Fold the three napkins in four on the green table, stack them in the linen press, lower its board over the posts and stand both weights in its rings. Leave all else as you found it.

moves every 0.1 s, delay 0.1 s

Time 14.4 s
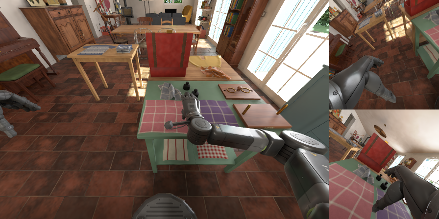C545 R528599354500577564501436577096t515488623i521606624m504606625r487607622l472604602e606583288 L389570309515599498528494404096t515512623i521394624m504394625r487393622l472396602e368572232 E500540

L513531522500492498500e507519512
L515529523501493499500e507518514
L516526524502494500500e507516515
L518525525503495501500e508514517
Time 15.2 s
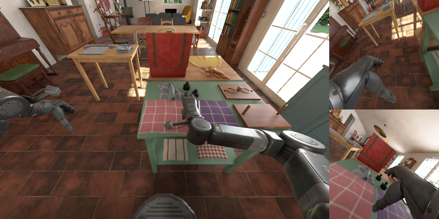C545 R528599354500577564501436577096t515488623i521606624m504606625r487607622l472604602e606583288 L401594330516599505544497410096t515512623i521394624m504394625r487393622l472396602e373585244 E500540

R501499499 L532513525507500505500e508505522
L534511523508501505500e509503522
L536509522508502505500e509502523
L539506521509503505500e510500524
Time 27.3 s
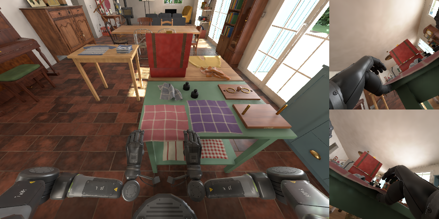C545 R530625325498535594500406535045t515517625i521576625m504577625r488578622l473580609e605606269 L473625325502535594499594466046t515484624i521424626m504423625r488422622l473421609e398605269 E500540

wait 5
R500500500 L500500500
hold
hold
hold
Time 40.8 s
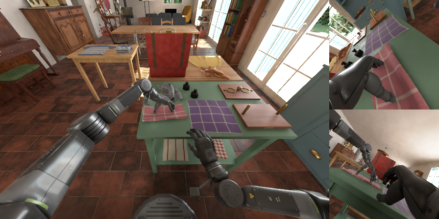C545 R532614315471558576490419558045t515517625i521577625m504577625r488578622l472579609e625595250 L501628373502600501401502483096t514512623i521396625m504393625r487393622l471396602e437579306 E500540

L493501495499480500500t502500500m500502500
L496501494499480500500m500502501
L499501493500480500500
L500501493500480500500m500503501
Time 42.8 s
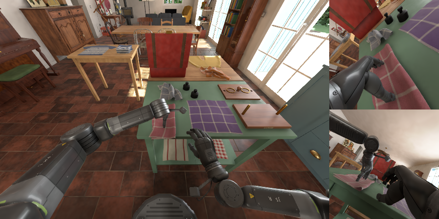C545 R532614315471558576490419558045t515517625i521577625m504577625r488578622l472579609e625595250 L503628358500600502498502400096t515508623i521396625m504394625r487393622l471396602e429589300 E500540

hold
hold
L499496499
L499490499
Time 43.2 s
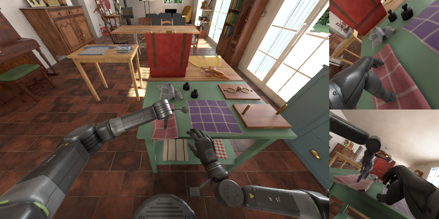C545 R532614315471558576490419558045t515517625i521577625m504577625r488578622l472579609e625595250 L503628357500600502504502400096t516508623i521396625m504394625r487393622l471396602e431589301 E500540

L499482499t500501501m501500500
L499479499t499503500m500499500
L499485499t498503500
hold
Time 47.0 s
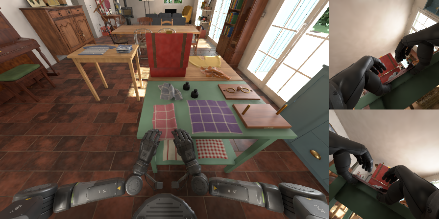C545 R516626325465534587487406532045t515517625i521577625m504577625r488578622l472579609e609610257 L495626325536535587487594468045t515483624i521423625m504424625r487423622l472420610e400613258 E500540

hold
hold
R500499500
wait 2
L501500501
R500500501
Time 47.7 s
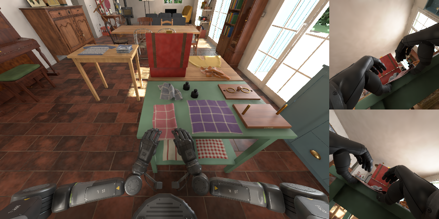C545 R516625325465534587487406532045t515517625i521577625m504577625r488578622l472579609e609610257 L495625325536535587487594468045t515483624i521423625m504424625r487423622l472420610e399613258 E500540

hold
hold
hold
Rt500507500i500495500m500495500r500495500l500495500 L500500500t500495500i500505500m500505500r500505500l500503500
R500500499
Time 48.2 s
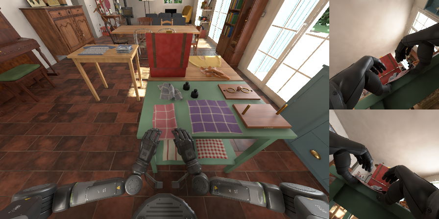C545 R516625325465534587487406532045t515517625i521577625m504577625r488578622l472579609e609610257 L495625325536534587487594468045t515483624i521423625m504424625r487423622l472421610e400613258 E500540

R500501499t500507500m500495500r500494500l500495500 L500501499t500495500i500505500m500505500r500505500
R500501499t500505500i500496500m500495500r500494500l500495500 Lt500496500i500505500m500505500r500505500l500503500
R500501499t500505500i500496500m500495500r500494500l500495500 L499501499t500496500i500505500m500505500r500505500l500503500
R500501499t500505500i500496500m500495500r500494500l500495500 L499501499t500496500i500505500m500505500r500505500l500503500
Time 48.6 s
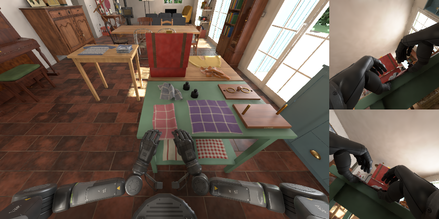C545 R516625325465534587487406532030t515525625i521571625m504570625r488570622l472572609e609610257 L495625325536534587487594468032t515477624i521430625m504431625r487430622l472424610e400613258 E500540

R500501499t500505500i500496500m500495500r500494500l500495500 Lt500496500i500505500m500505500r500505500l500504500
R500501499t500505500i500496500m500495500r500494500l500495500 L500501499t500495500i500505500m500505500r500505500l500504500
R500501499t500505500i500496500m500495500r500494500l500495500 L500501499t500495500i500505500m500505500r500505500l500504500
R500501499t500505500i500496500m500495500r500494500l500495500 L500501498t500495500i500505500m500505500r500505500l500505500
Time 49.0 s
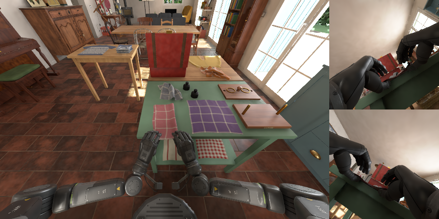C545 R516626325465534587487406532019t515531625i521566625m504564625r488562622l472566609e609610257 L495626325536534587487594468021t515472625i521436625m504437625r487436622l472429610e400613258 E500540

R500501499t500505500i500496500m500495500r500494500l500495500 Lt500495500i500505500m500505500r500505500l500506500
R500501499t500505500i500496500m500495500r500494499l501495500 L500501499t500495500i500505500m500505500r500505500l500506500
R500502499t500506500i500495500m500495500r500494499l501494500 L500502499t500495500i500506500m500505500r500505500l501506499
R500502499t500506500i500495500m500495500r500494500l500495500 L500503499t500495500i500506500m500506500r500505500l501506500
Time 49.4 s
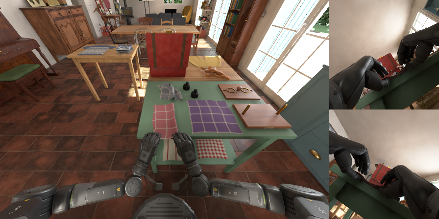C545 R516627324465534587487406532006t515538625i521560625m504557625r488554621l473559609e609610257 L495627324536534587487594468008t516466625i521443626m504444626r487443622l472437609e400614257 E500540

R500502499t500506500i500495500m500495500l500495500 L499502499t499495500i500506500m500506500r500505500l500506500
R500502499t500506500i500495500m500495500r500495500l500495500 L499502499t499495500i500506500m500506500r500505500l500505500e499498503
Rt500506499i500495500m500494500l500495500 Lt500495500i500506499m500506500r500506500l500506500
Ri500494500m500493499r500497500l500495500 Lt500493499i500506498r500506500l500506500
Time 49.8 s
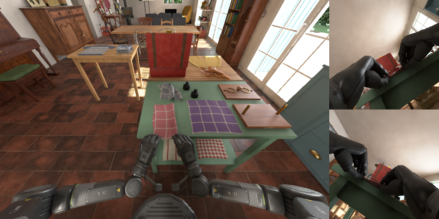C545 R516628324465534587487406532000t515541626i521556626m504554627r488548622l472552609e609611256 L495628323536534587487594468000t515463625i521449626m504450626r487449622l472444609e400613258 E500540

R500495502498500500500i500493499m500493498 L500496502498500500500t500493499i500504499m500502499l500506500
R500491504496500500500i500492498m501496498e504494505 L500492504496500500500t501488496i499507497m500504497l500505500
R501486506494500500500t500511497i500494498m501495498 L500486507494501501500t502482493i498511496m501506496
R500484507492499500500t501518495i499492497m501493497 L500484508492501501500t502478491i498513495m501507496
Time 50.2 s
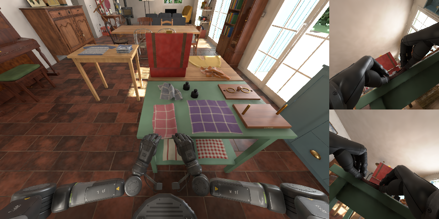C545 R516626325465538586487407535000t516540626i521553626m504552627r488547622l472549609e610610257 L495626325536538585487593464000t515461625i522449626m503450626r487453622l472450610e399613258 E500540

R500485507493500500500t501525492i499489496m501492496 L500485507493500500500
R500488505494500500500t501525491i499488495m501491495 L500488505495500500500
L500493503497500500500
hold
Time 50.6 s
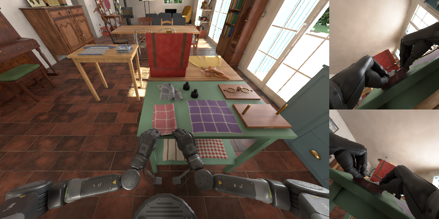C545 R516621327465546582487411544000t516543626i523554627m504552627r488547622l472549609e612607259 L495621327537546581486589456000t514461625i522450626m504450626r487453622l472451610e397610260 E500540

R500499500i497487495
hold
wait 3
R500496503497500500500 L499496503497500500500
R500492507494500500500 L499492507494500500500
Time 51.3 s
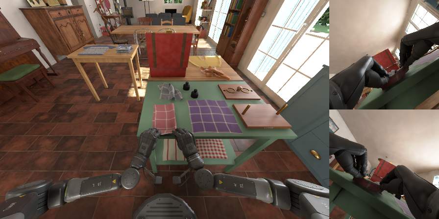C545 R516621327465546581487411545000t516545625i521556627m504552627r488547622l472549609e612607259 L495621327537546581486589456000t514461625i522450626m504450626r487453622l472451610e397610260 E500540

R499485513490500500500 L499486512490499500500
R499481517485499500500 L500482516485499500500
R499477520482499500500 L500478519482499500500
R498477521481499500500e502475529 L500478521481499500500e500478529
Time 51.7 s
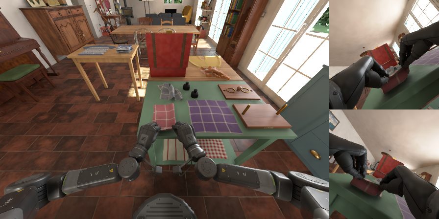C545 R516615333464559572487420559000t516545625i521556627m504551627r488547622l472549609e613603263 L495615333536559572487580441000t514461625i522450626m504450626r487453622l472451610e397607264 E500540

R498478524481499500500e500471532 L500480523481499500500e501474532
R498480527481499500500e498469532 L499482526481499500500
R499484529481499499500e497468530 L499484528481499500500
R499485530481498499500 L499485530481499499500t503480492
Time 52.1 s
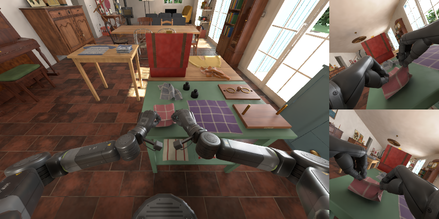C545 R515607344464578551486441580000t516545625i521556627m504551627r488547622l472549609e612589278 L494608344535578552488559420000t514461625i522450626m504450626r487453622l472451610e398595280 E500540

R499486532480498500500 L499486531480499499500
R499488532480499500500 L499489531480499499500
R498494532481499499500 L499495531481499500500
R498501532481499499500 L499501531481498499500
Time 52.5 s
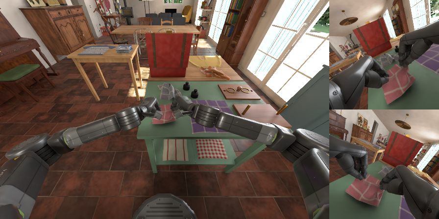C545 R514603357464589527483465592000t516546625i521555627m504551627r488547622l472549609e608576289 L494604356535589529490535407000t514460625i522450626m504450626r487453622l472451610e402584290 E500540

R498507533480499499500 L498507531481498499500
R499511533481499499500e477482521 L498510531481498499500e518484518
R499514532482498500500 L498513532482499499500
R499515532484499500500 L499514531483499499500
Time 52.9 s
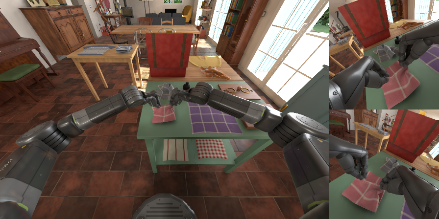C545 R514607368464593504481489598000t516546625i521556627m504551627r488547622l472549609e602571295 L494608367536593508492511401000t514460625i522450625m504450626r487453622l472451610e407580295 E500540

R499518530486499499500 L499518529486499499500
R499521529488499499500 L499520528489498499500
R499523528490499499500 L498522527491498499500
R499522525492499499500 L498519524492499500500
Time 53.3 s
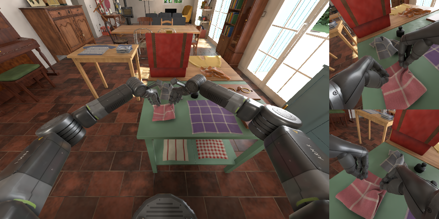C545 R513617382465592483479510597000t516546625i521556627m504551627r488547622l472549609e584570304 L493617380537592488494490401000t514460625i521450625m504450626r487453622l472451610e421577302 E500540

R499517519494500499500 L498515519494499500500
R500511512 L499509512497499500500
R501504505499500500500 L499504505499499500500
R501500501500500500500
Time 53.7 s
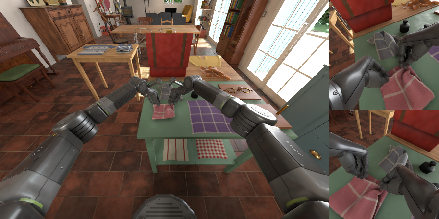C545 R513622387466591477479516596000t516546625i521556627m504551627r488547622l472549609e575571306 L493622386538591483495483402000t514460625i521450625m504450626r487453622l472451610e428577304 E500540

hold
hold
hold
hold
R501499498 L500499498
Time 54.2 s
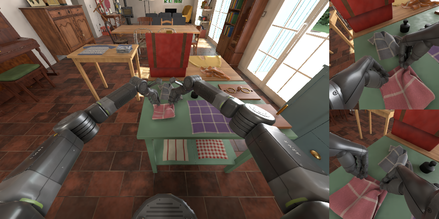C545 R513622388466591477479516596000t516546625i521556627m504551627r488547622l472549609e574571306 L493622386538591483495483401000t514460625i521450625m504450626r487453622l472451610e429577304 E500540

R501498497
hold
L499498498
R500499499
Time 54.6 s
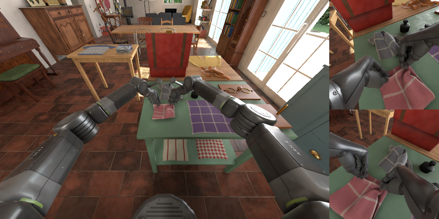C545 R513622387466591477479516596000t516546625i521556627m504551627r488547622l472549609e574571306 L493622386538591483495483401000t514460625i521450625m504450626r487453622l472451610e428577304 E500540

hold
Rt501519493m500492496 L500499499t503481493r500499500
Rt500508497i500494498m500500498r499507501l498506501 Lt502491496i499502498m500499498r499492501l499494501
Rt499487500i500509499m500509498r499519501l498516502 Lt502509500i500487502m500483501r499479501l497482501
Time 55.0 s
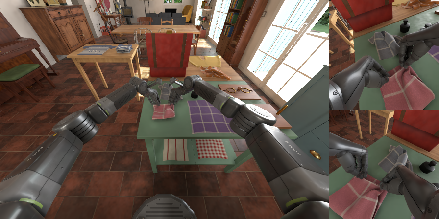C545 R513622387466591477479516596000t516546625i521556627m503551627r488547622l472549609e574571306 L493622386538591483495483401000t514460625i522450625m504450626r487453622l472451610e428577304 E500540

Rt499473500i500518499m501521500r499527500l500528500 Lt501522500i500477501m500475499r500473500l500471500
Rt500475499i499520498m501524499r500520500 Lt501524500i500472499m500477500r500480500l501478499
Rt500479499r501509499l502513498 Lt500517500i500481498r501491499
Rt500491499m500508499r501506499l501506499 Li500491498r501495499l502495499
